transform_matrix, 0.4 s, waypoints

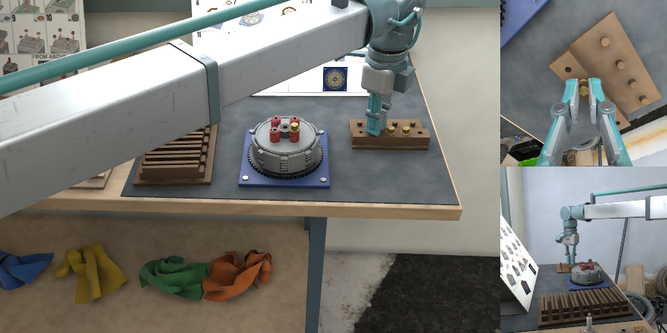R 711 -673 47, 0 0 -100, 82 -58 0, 11. Base. Camera -12 -528 581, 74 10 -66, 9 -99 -5
matrix: 0.576 0.817 0.001 0.711 0.817 -0.576 -0.003 -0.673 -0.002 0.002 -1.000 0.047; gripper: 0.011
base: 0.000 0.000 0.000

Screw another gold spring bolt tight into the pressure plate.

matrix: 0.455 0.891 0.001 0.710 0.891 -0.455 -0.002 -0.666 -0.002 0.002 -1.000 0.079; gripper: 0.000
